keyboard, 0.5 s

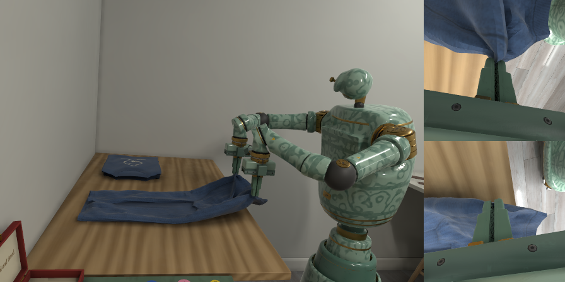R 148 391 1378, 0 100 1, 98 0 18, 3. L 201 391 1125, 1 100 1, 98 -1 18, 3. Base. Camera 1319, 2 19 98, 99 -11 0

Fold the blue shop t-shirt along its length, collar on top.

R> d34 r49 w6 x1 L> d33 r48 w5 x1
